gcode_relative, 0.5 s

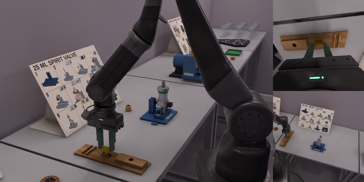R 472 -116 45, 0 0 -100, 90 -44 0, 33. Base. Camera 350 811 578, 2 -94 -34, -100 -2 0

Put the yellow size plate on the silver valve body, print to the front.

G91 G1 X-45.0 Y-40.7 Z47.5 A0.0 B-0.2 C-13.4 S0.0
